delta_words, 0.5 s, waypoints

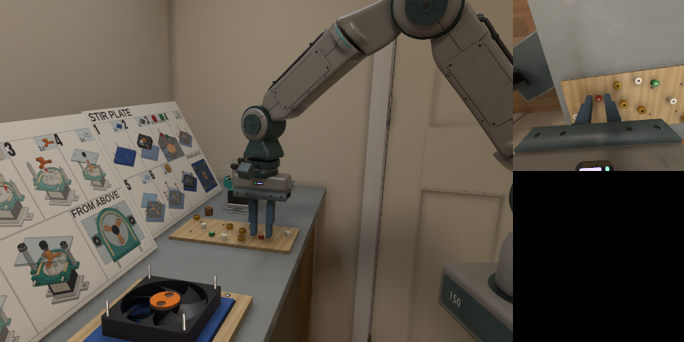R 16 312 821, 0 100 0, -95 0 30, 22. Base. Camera 341, 0 22 98, 100 -2 0

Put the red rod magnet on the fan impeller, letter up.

R down 3 tipaway 0 close 22 B500500500
